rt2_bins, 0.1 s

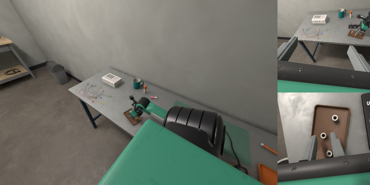R 436 -454 48, 47 0 -88, -1 -100 0, 29. L 538 80 504, 33 -87 -37, -91 -19 -37, 110. Camera 102 -69 728, 43 -61 -66, -82 -58 0

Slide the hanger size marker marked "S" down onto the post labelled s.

0 131 128 127 128 134 129 188 128 128 128 128 128 128 0
